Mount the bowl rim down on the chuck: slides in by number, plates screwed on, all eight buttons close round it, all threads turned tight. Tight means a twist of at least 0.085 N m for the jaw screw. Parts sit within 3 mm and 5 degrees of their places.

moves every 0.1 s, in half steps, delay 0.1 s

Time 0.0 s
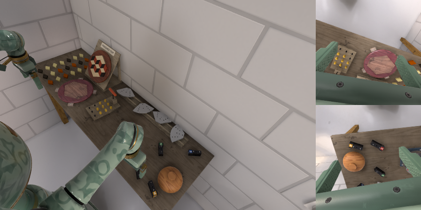C549 R491672317500600500420500560110e448620259 L365661413500600500420500560110e310596368

hold
R500504500 L500504500e496498505
R500516500e500516500 L500516500e493498513
R500530500e500532500 L499530498e490506520
R500544500e502542499 L500544500e492518519
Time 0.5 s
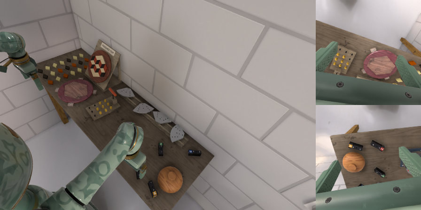C549 R491675317500600500420500560110e448621259 L366664413500600500420500560110e309595369

R500554500e502544496 L500552500e495526516
R499550498e502542496 L500550500e497528512
R500542497e499540498 L499542498e496528511
R500538500e500540500 L499538498e496528511
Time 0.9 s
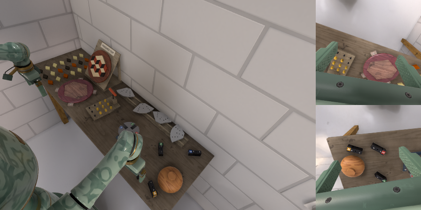C549 R491686317500600499420500560110e449630259 L366675413500600500420500560110e308601373

R500538500e500542500 L500538500e497528510
R500538500e498542501 L500538500e497528510
R500538500e498542501 L500538500e496526511
R500532500e497542502 L500530500e494522512
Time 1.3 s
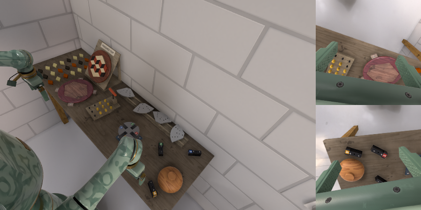C549 R491694317500600500420500560110e449639259 L366684413500600500420500560110e308607375

R500516500e497528502 L500516500e494510512
Re498510501 Le498498507
hold
R500502497
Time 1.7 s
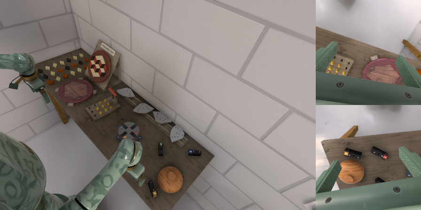C549 R491697317500600500420500560110e448645259 L366687413500600500420500560110e307609377

hold
hold
Re517500489
Re545498470
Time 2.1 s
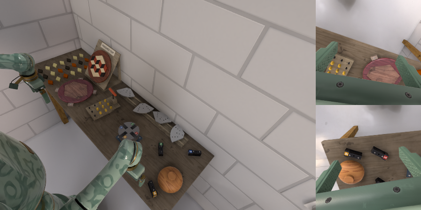C549 R491698317500600500420500560110e448645259 L366687413500600500420500560110e307609377

Re567494459
R502500499e577488459
Re580482463
Re584476468
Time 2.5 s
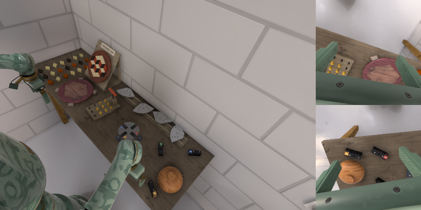C549 R491698317500600499420501560110e461644252 L366687413500600500420500560110e307609377

Re584470475
Re582464482
Re580460489
Re576456494
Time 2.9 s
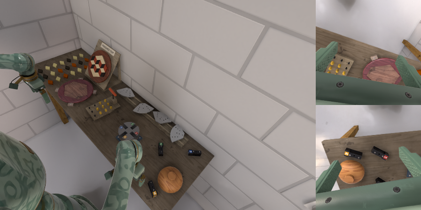C549 R491698317501600499420501560110e478638246 L365687413500600500420500560110e307609377

Re571454501
Re566452507
Re561452511
Re557452514
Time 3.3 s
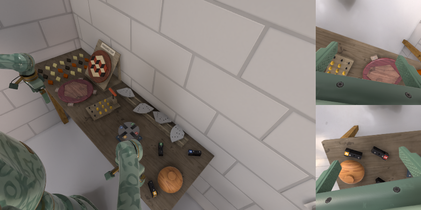C549 R491698317500600500420501560110e493628247 L366687413500600500420500560110e307609377

Re550454519
R499498498e544452521
Re540454525
R502488499e532460518 L500488500
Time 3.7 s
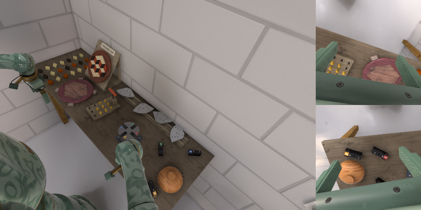C549 R491698317500600500420500560110e504618250 L366687413500600500420500560110e307609377

R502470499 L502472499500502500500
R501444502500494500500 L508450497500506500500
R505422504500486500500 L516430495500514500500
R510404507498476501500 L528412494500524500500
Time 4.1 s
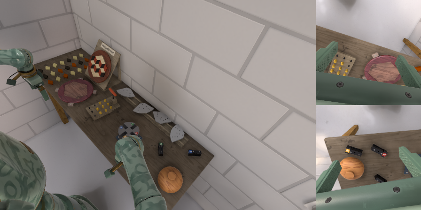C549 R491689317500600500418500558110e510611252 L367679413500600500422500563110e306606378

R516392511498466501500 L540400489500532500500
R520384513500460500500 L547398489498538501500
R521382511500458500500 L551398488498542501500
R520382513498458501500 L553398487498542501500
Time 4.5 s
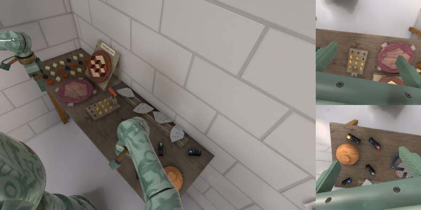C549 R495665319500600500406500535110e516600251 L375658411500600500440500580110e307600384

R521382514498456501500 L553396487500544500500
R521382514500456500500 L553398487500544500500
R521382514500456500500 L553400487498544501500
R521382514498456501500 L553398487498544501500
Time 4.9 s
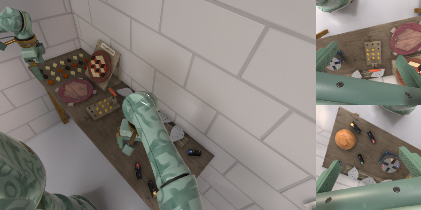C549 R499640322500600500400500504110e520588253 L387635408500600501469499595110e316595391

R523382513498456501500 L551398488498542501500
R520390513500458500500 L547406489500538500500
R516406511500464500500 L543420490500534500500e542438525
R512426509500474500500 L531438491499526498500e529438518
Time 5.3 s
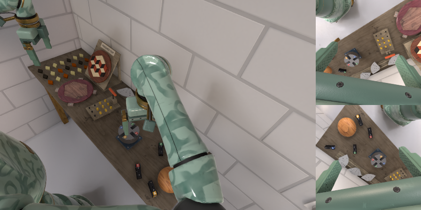C549 R504616325500600500404500472110e523576256 L398615406500600501500499600110e328584399

R509450505500482500500 L521456494499518498500e516452511
R504472502499490498500 L510476497500510500500e509470505
Le504488502
R500498500500500500500
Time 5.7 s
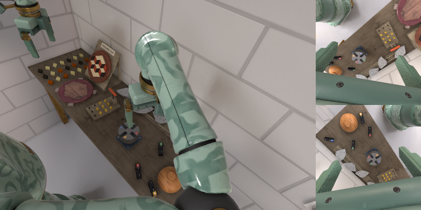C549 R506606326500600500408500461110e523570258 L402607405500600501512499599110e333574402

hold
hold
R499502498
R499506498e500496497 L500506500
R500512500e502500496 L500514500e497502500
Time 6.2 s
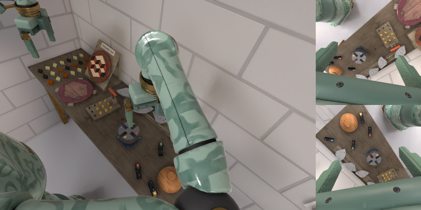C549 R506607326500600500408500461110e523570258 L402607405500600500512500599110e333573402

R500520500e500508497 L500520500e496502501
R499526498e500518497 L500524500e496512501
R499532498e500524497 L499532498e497520502
R500538500e502530499 L499538498e497526502
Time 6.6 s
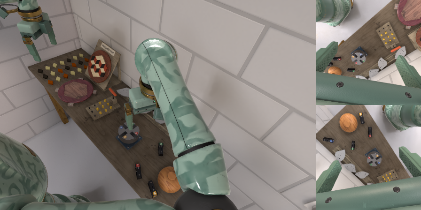C549 R506611326500600500408500461110e523571258 L402611405500600501512499599110e332575402

R500542500e502538499 L500542500e498534501
R500548500e502542499 L500548500e498540501
R500554500e502546499 L499554498e497542502
R500556500e502546499 L499556498e497544502
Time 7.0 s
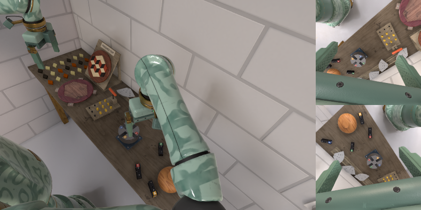C549 R506621326500600500408500461110e523579257 L402621405500600500512500599110e332582403

R499552498e502544499 L500552500e498544501
R499540498e502538499 L500540500e498536501
R499534498e502532499 L498534501e498530501
R500534500e503532500 L499534498e498532501
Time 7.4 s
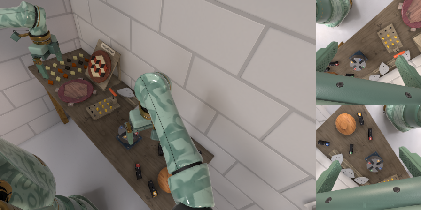C549 R506632326500600500408500461110e524589257 L402632405500600500512500599110e331591403

R500538500e501536502 L499538498e500536503
R500544500e503540500 L500544500498500501500e500538503
R500546500e503542500 L500546500e500540503
R500540500e503540500 L500540500e500538503
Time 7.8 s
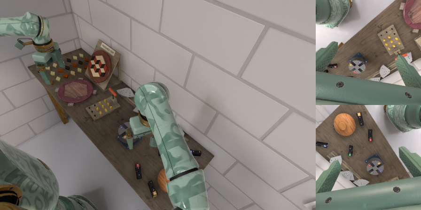C549 R506641326500600500408500461110e524596257 L402641405500600500512500599110e331599403

R499538498e503538500 L499538498e500538503
R499538498e503538500 L499538498e500538503
R499534498e503534500 L500534500e500534503
R500532500e503530500 L500532500e500530503
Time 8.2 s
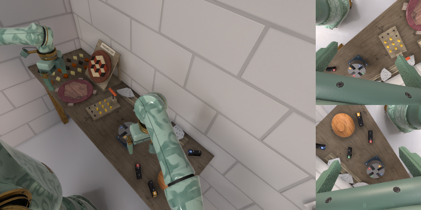C549 R506649326500600500408500461110e525605257 L402649405499600500512500599110e331607404

R500536500e504534502 L499534498e500532503
R500542500e504540502 L500542500e498538504
R499542498e504542502 L500542500e499542506
R500542500e504542502 L500542500e499542506
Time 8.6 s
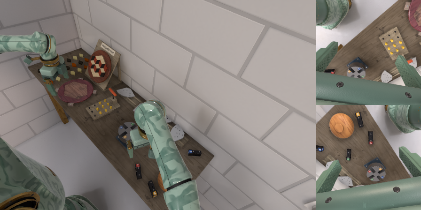C549 R506658326500600500408500461110e526613258 L402658405500600500512500599110e331615405

R500544500e504544502 L500544500e499544506
R499542498e504542502 L500544500e499542506
R499542498e504540502 L500542500e499540506
R500542500e505540504 L499540498e499538506
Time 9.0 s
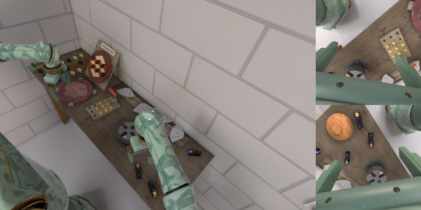C549 R506667326500600500408500461110e527622258 L402667405500600500512500599110e331624406

R500544500e505544504 L499544498e499542506
R500542500e505542504 L500542500e499540506
R500538500e505538504 L500538500e499536506
R499536498e507536502 L499536498e499538506
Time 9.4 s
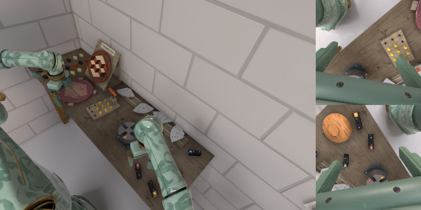C549 R506677327500600500408500461110e528631258 L402677405499600500512500599110e331633407

R499542498e507542502 L499542498e500542507
R500544500e507544502 L500544500e500544507
R500542500e507540502 L500542500e500540507
R499540498e507540502 L499542498e500540507
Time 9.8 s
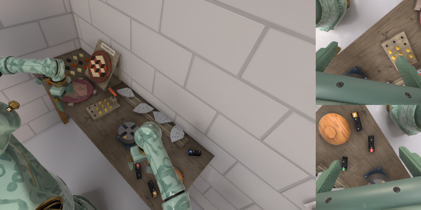C549 R506686327500600500408500461110e529640259 L402686405500600500512500599110e331642408

R499540498e507542502 L499540498e500540507
R499538498e507538502 L500536500e500536507
R499538498e508538504 L500536500e500536507
R499540498e508542504 L499540498e499542508
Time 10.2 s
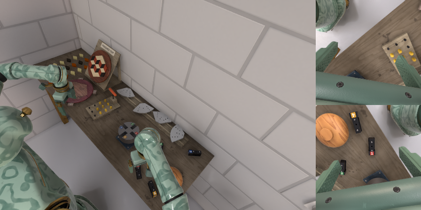C549 R506694326500600500408500461110e531649259 L402694405500600500512500599110e331650410

R500536500e508540504 L499536498e499540508
R500530500e508536504 L499530498e500536507
R499524498e507528502 L499524498e500528507
R499518498e504520502 L499518498e499518506
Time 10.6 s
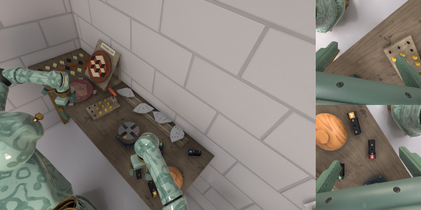C549 R506702327500600500408500461110e532657260 L402702405500600500512500599110e331658412

R499512498 L499512498
hold
hold
hold
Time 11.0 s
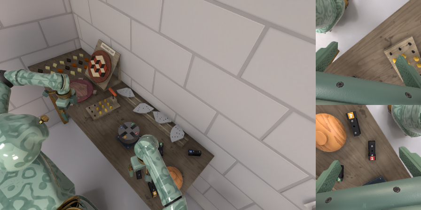C549 R506705326500600500408500461110e533660260 L402705405499600500512500599110e331661412

hold
R498504501500488500460
R497508502500476500460
R496512505500462500460
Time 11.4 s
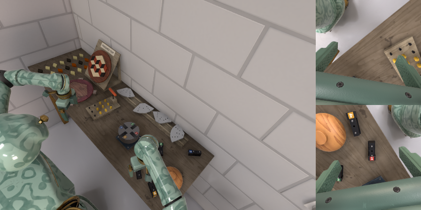C549 R505705326500600500409500458106e533660260 L402705405499600500512500599110e331661412

R496516508500450500463
R495520509500438500500
R493524510500430500500
R491524512500428500500
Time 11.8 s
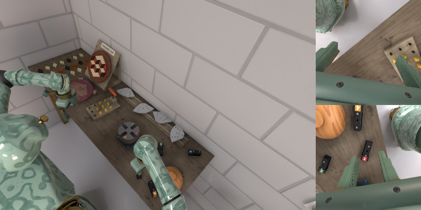C549 R505709328500600499430500428038e533664262 L402705405499600500512500599110e331661412

R494524512502426499500
R494524512502426499500
R493524510500426500500
R493522510500428500500
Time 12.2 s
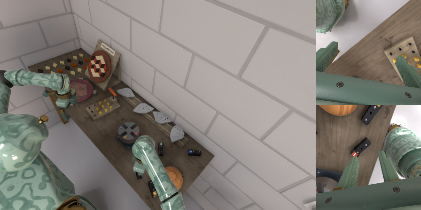C549 R503714331500600500478500402038e533670266 L402705405499600500512500599110e331661412

R494522512500428500500
R494524512500426500500
R494524512500428500500
R491522512500428500500
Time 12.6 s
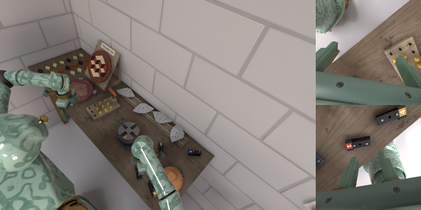C549 R502719333500600499533499405038e533676269 L402705405499600500512500599110e331661412

R493522510502426499500e493540513
R493522510503426500500
R493524510501428502500
R494524512500428500500
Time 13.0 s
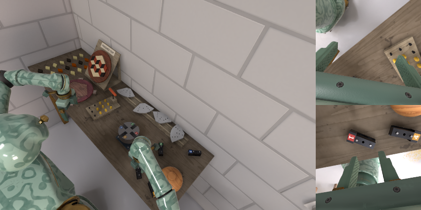C549 R500724336500600500577500437038e531684272 L402705405499600500512500599110e331661412

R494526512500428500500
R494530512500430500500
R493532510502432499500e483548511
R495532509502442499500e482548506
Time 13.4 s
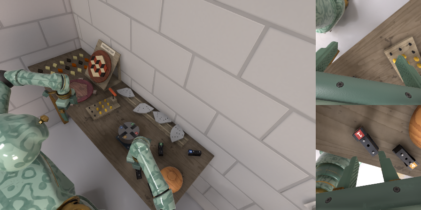C549 R499730339500600500599500485038e529692275 L402705405499600500512500599110e331661412

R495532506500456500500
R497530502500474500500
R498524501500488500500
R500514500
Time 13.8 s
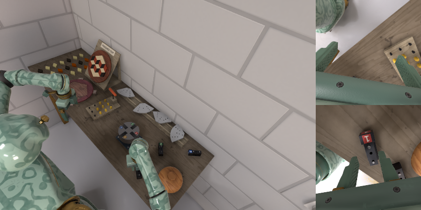C549 R498737340500600500598500519038e525701276 L402705405499600500512500599110e331661412

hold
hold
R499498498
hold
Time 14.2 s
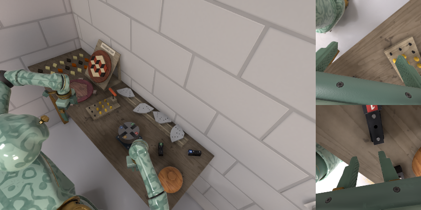C549 R498739340500600500598500521038e524702276 L402705405499600500512500599110e331661412

R500498500
R503490513
R504482528
R505472546
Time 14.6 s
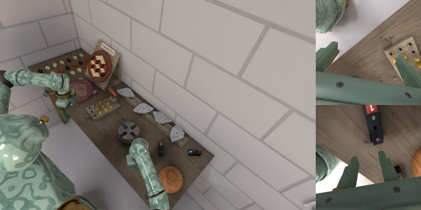C549 R499738342500600500598500520038e525701277 L402705405499600500512500599110e331661412

R507470558500498500500
R507492555
R505518539
R503528520
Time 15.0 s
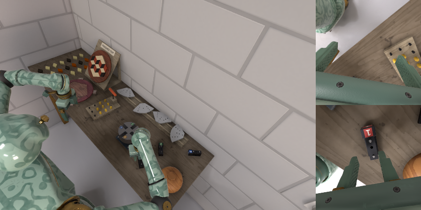C549 R500735354500600499598500521038e524699287 L402705405499600500512500599110e331661412

R500522507
R500512500
R499504498502500499500
hold
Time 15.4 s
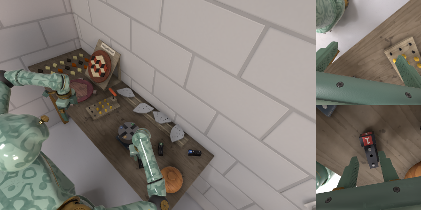C549 R500739355500600500598500521038e521702289 L402705405499600500512500599110e331661412

hold
R505508496e492516493
R509518495503500500500e489526486
R508526497
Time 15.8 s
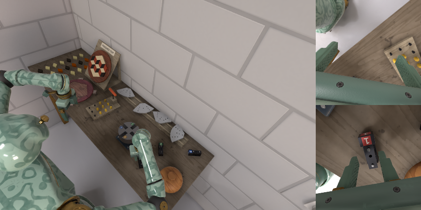C549 R501740355500600500598500521038e521704288 L402705405499600500512500599110e331661412

R503526498
R500522500
R498516501
hold
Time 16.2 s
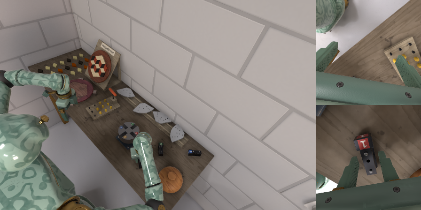C549 R502745355500600501598500521038e518708286 L402705405499600500512500599110e331661412

hold
hold
R500500497500500500462
hold
R500500500
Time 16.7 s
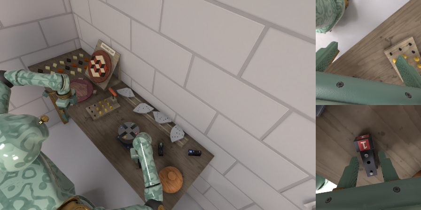C549 R502746355500600501598500521030e518709286 L402705405499600500512500599110e331661412

hold
hold
hold
R500482500
R498462501500506500500
